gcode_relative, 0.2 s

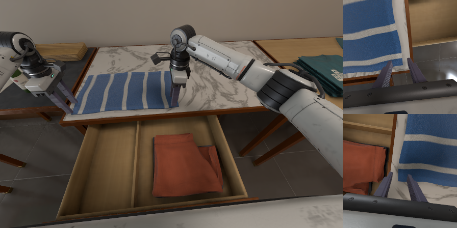R 564 -52 209, 0 11 -99, 100 1 0, 47. L 563 394 208, 0 0 -100, -100 -1 0, 48. Base. Head -5 52. Camera 145 -7 636, 61 -5 -79, -9 -100 0

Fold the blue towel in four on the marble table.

T1 G91 G1 X4.1 Y-3.3 Z-17.3 A-0.2 B0.0 C0.1 S46.7
T2 G91 G1 X2.8 Y2.3 Z-17.1
